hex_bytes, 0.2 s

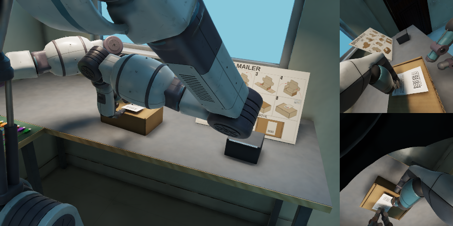R -157 445 943, 34 44 83, -31 89 -34, 8, tips 21 38 154, 23 78 155, 9 54 93. L -103 476 1075, 6 100 -1, -99 6 14, 0, tips 21 -50 152, 25 -64 155, 9 -56 78. Base. Camera 575, 2 44 90, 100 -5 0

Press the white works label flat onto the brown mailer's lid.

A2376B794800800800EE8800800800800800800800800800874810731800800800FFF800800800800800800800800800800800800
